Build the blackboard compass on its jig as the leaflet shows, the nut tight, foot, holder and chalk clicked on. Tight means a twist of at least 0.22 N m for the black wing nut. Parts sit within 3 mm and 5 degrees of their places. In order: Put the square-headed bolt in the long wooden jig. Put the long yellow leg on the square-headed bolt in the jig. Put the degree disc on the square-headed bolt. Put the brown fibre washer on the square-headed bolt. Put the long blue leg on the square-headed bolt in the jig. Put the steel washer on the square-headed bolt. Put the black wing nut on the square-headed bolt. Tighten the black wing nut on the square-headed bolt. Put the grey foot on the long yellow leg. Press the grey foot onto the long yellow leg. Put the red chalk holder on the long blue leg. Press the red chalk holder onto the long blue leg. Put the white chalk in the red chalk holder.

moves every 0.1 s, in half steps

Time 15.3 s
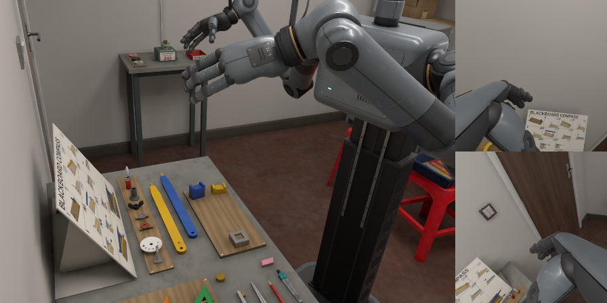C529 R483587585464554424422526556096t517487622i529606624m506607625r482607621e576625599 L502560419458564564583499556096t517513622i529394624m506393625r482393621e615582395

hold
hold
hold
Rm500497500
R500500500m500480498r501487501
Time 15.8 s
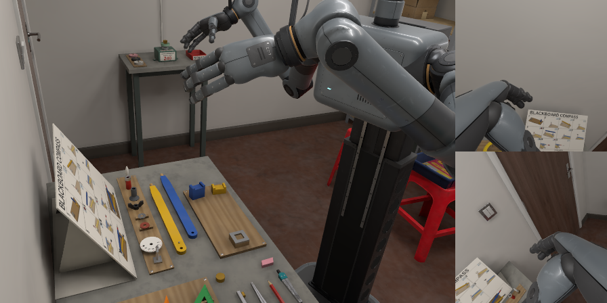C529 R483587585464554424422526556096t517487622i529606624m506605625r482606621e576625599 L501560419458564564583499556096t517513622i529394624m506393625r482393621e615582395

Rm500453484r503461495
Ri500499500m500444461r505440469 L500500500
Rm500460455r504449452
Rm500484467r501475453
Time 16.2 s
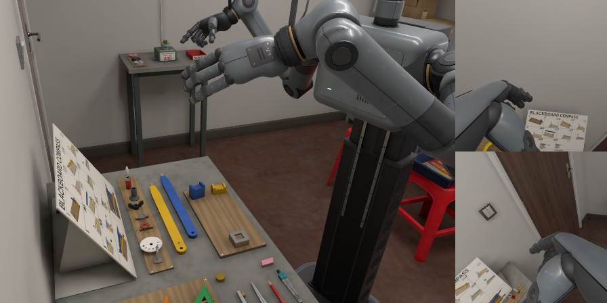C529 R483587585464554424422526556071t517487622i529605624m506545583r487542584e576625599 L501560419458564564583499556096t517513622i529394624m506393625r482393621e615582395

hold
Rr500500491
Rt500501500i500497501r500500498
R500498500t500506502i499489502r500500499
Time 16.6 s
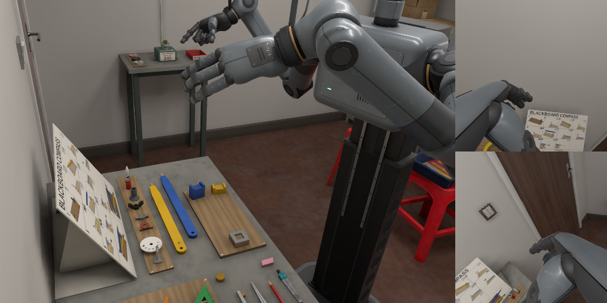C529 R483587585464554424422526556070t517487622i529603624m506544575r487540568e576625599 L501560419458564564583499556096t517513622i529394624m506393625r482393621e615582395

R500496500t500512502i498484501
Rt500514501i499487500
Rt500511500i499490500
Rt500509499i499489500
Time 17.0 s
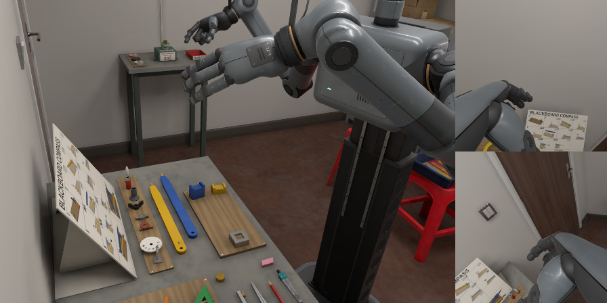C529 R483587585464554424422526556046t517503624i527586625m506544575r487540567e575624599 L501560419458564564583499556096t517513622i529394624m506393625r482393621e615582395

Rt500511500i499488500
Rt500513500i499489500
Rt500512500i499488500
R499498497t500509500i499489500
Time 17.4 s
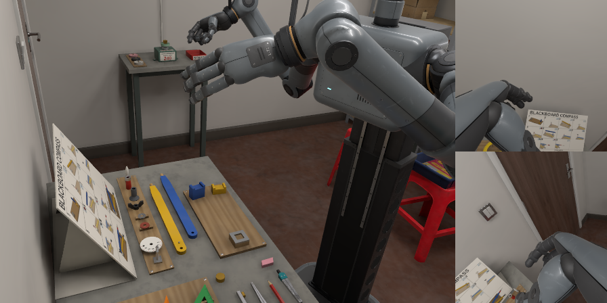C529 R483587585464554424422526556027t517515624i526573625m506544575r487540567e575624599 L501560419458564564583499556096t517513622i529394624m506393625r482393621e615582395

R495498492496498500500t500507500i500494500
R487496482489498500500t500508500i500496500e495500502
R480496469485496501500t500500499i500496499e494498504
R472494455478494500500t501516496i498481494m500500498r500500498e489500502
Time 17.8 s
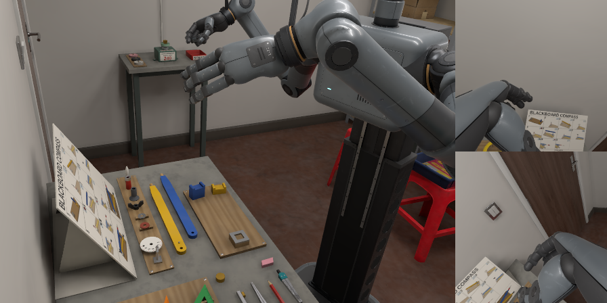C529 R479586579466547419420531552015t517523623i525564625m506544575r487541567e574624600 L501560419458564564583499556096t517513622i529394624m506393625r482393621e615582395

R467492445470494499500t500502500i500500499m500499500r500499500e485500501
R463492435462492498500t500502501i501505501m500500501e485500501
R460492425455492494500t500502500i500501501m500500501r500500501e482500502
R461492417450492490500t499498501i500504502e478500502
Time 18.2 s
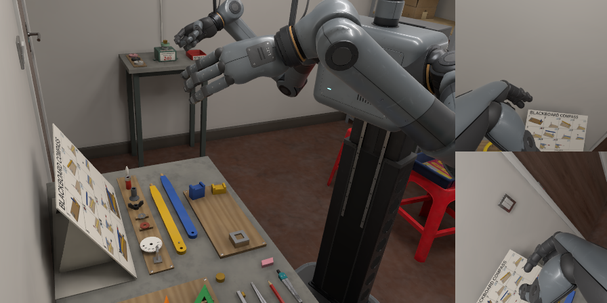C529 R471583563472522406419547535007t517529623i525561624m506544575r487540567e570624600 L501560419458564564583499556096t517513622i529394624m506393625r482393621e615582395

R459494410444492483500t499500501i500503501e477500500
R461496406440492477500t500498501e475498499
R462502402437492470500e475498499
R463510400433492462500e474498501
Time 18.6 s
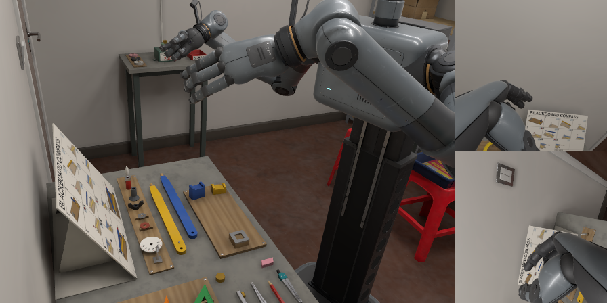C529 R463582542478482404430571503011t517527624i525565625m506544575r487540567e564623600 L501560419458564564583499556096t517513622i529394624m506393625r482393621e615582395

R462520402432494453500e474498501
R463534405432498442500e475498499
R466550408436500433500e475496499
R470568411438502427500e475496499
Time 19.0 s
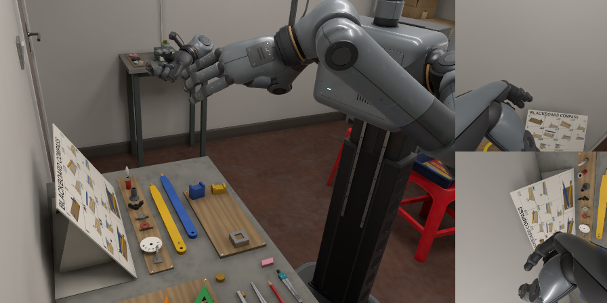C529 R455589522463451421467586462011t517527624i525565625m506544575r487540567e558623600 L501560419458564564583499556096t517513622i529394624m506393625r482393621e615582395

R473590415443506420500e477494500
R480612422448508416500e477494500
R488628429454512414500e478494500
R494636436455518410500e478498496
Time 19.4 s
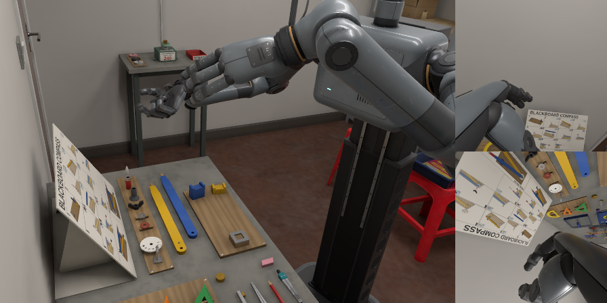C529 R449615506428459444514571430011t517527624i525565625m506544575r487540567e553622599 L501560419458564564583499556096t517513622i529394624m506393625r482393621e615582395

R498632437451526409500e479508483
R501622430445532408500e476524463
R504606416442536410500
R512594402445536413500
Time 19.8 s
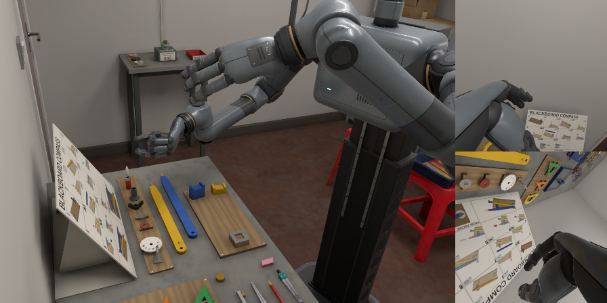C529 R449641490403501475525520405011t517527624i525565625m506544575r487540567e549628591 L501560419458564564583499556096t517513622i529394624m506393625r482393621e615582395

R524584391451534419500
R541578385461528423500
R557568385469522428500e470520427
R567558393477518436500e473514430
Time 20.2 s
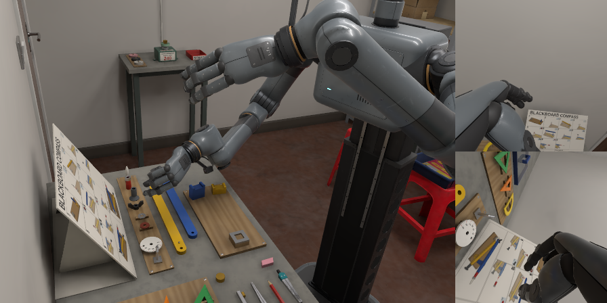C529 R459659466414549488505484401011t517527624i525565625m506544575r487540567e544635573 L501560419458564564583499556096t517513622i529394624m506393625r482393621e615582395

R569546402485514445500e479512436
R569538415490510453500e483508444
R562528432493508463500e487504455
R554520448496506471500e490502464
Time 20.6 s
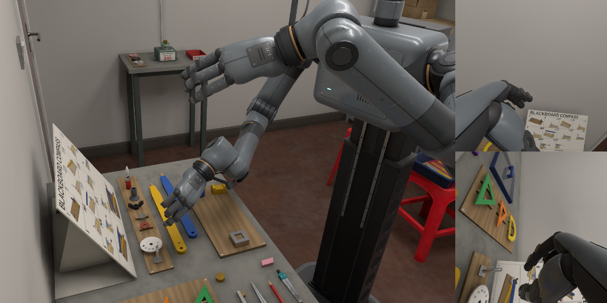C529 R474668449433573490490478403011t517527624i525565625m506544575r487540567e540637560 L501560419458564564583499556096t517513622i529394624m506393625r482393621e615582395

R541514464498504478500e493500474
R526508478499502487500e493500485
R511504489
hold
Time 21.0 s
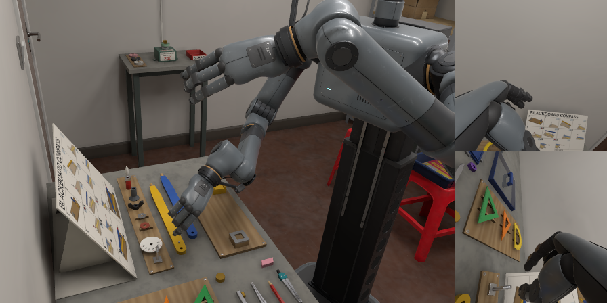C529 R479670445439579491487478403011t517527624i525565625m506544575r487540567e539638556 L501560419458564564583499556096t517513622i529394624m506393625r482393621e615582395

hold
R499502502
R491522501
R481542499
R480548497
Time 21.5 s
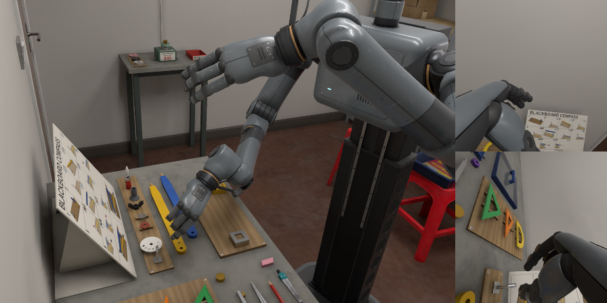C529 R477674445439579491487478403011t517527624i525565625m506544575r487540567e540638555 L502560419458564564583499556096t517513622i529394624m506393625r482393621e615582395

R482544497501498498500
R489526500
hold
hold
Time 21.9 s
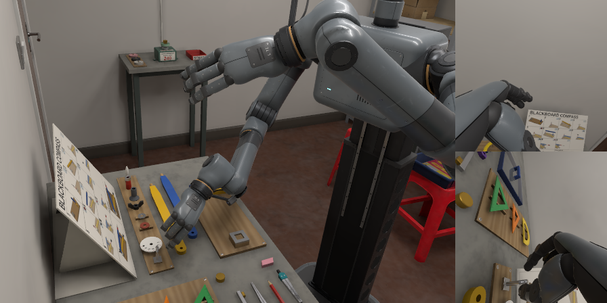C529 R474681444440579490487479403011t517527624i525565625m506544575r487540567e540638553 L501560419458564564583499556096t517513622i529394624m506393625r482393621e615582395

hold
R500500500
hold
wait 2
R489504494499502502500
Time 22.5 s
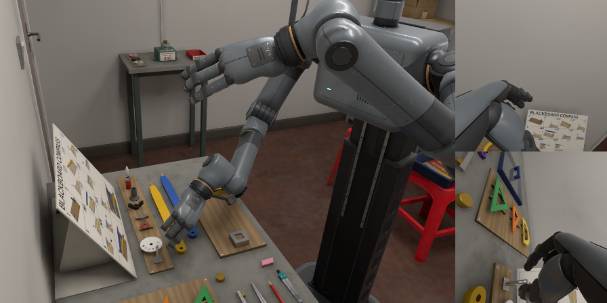C529 R474681444440579490487479403011t517527624i525565625m506544575r487540567e540638553 L501560419458564564583499556096t517513622i529394624m506393625r482393621e615582395

R478512490500504504500
R472518489
R474522490
R477522493499502502500
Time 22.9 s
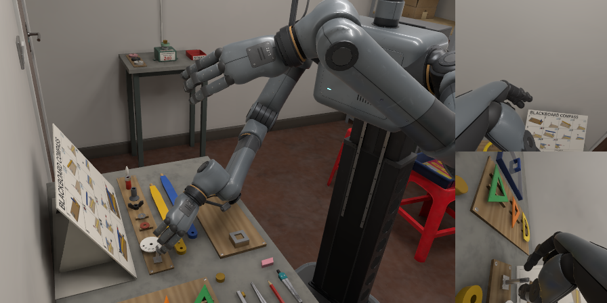C529 R469685442438578492486479403011t517527624i525565625m506544575r487540567e539638548 L501560419458564564583499556096t517513622i529394624m506393625r482393621e615582395

R482520497
R491512501
hold
hold
Rt500504500i500497500
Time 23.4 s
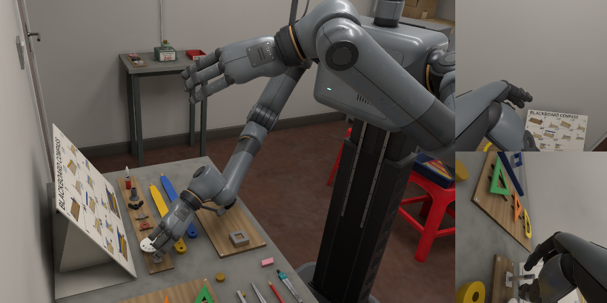C529 R466687442438578492485478404011t517527624i525565625m506544575r487540567e540638546 L501560419458564564583499556096t517513622i529394624m506393625r482393621e615582395

Rt500506500i500495500
Rt500506500i500495500
Rt500506500i500494500
R500500500t500505500i500494500
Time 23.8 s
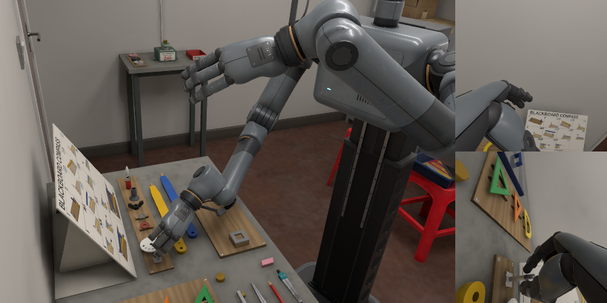C529 R466687442438578492485478404003t517533624i525561625m506544575r487540567e540638546 L501560419458564564583499556096t517513622i529394624m506393625r482393621e615582395

Rt500505500i500494500
Rt500505500i500494500
Rt500502499i500497499
Rt501507497i500493496m500500498r500500498
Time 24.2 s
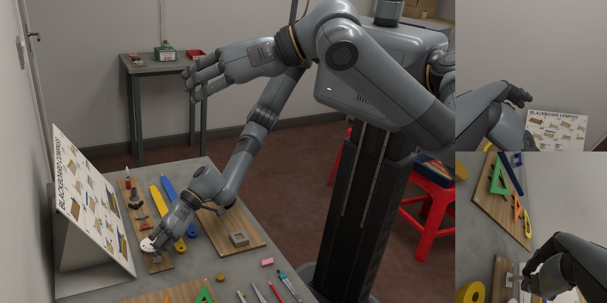C529 R466687442438578492485478404000t517537624i524556626m506544575r487540567e540638546 L501560419458564564583499556096t517513622i529394624m506393625r482393621e615582395

Rt501511496i499489495m500500497r500500497
Rt502512496i499489495m500500497
Rm500500497r500500497
Rm500500497r500500497
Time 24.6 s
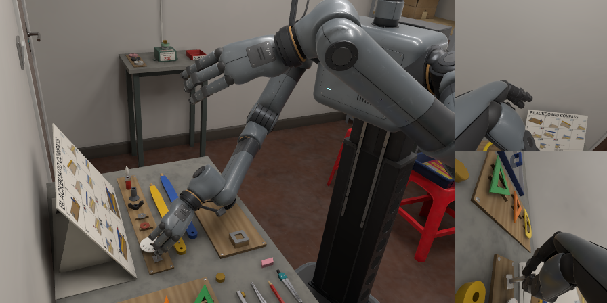C529 R466687442438578492485478404000t516538623i524554624m506544572r487540564e540638546 L501560419458564564583499556096t517513622i529394624m506393625r482393621e615582395

Rm500500497r500500497
Rm500500497r500500497
R500496500
R504476501m500500497r500501497
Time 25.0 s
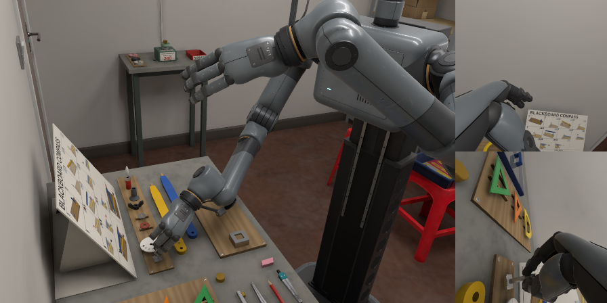C529 R466687442438578492485478404000t516538623i524554624m506544568r487540560e540638546 L501560419458564564583499556096t517513622i529394624m506393625r482393621e615582395

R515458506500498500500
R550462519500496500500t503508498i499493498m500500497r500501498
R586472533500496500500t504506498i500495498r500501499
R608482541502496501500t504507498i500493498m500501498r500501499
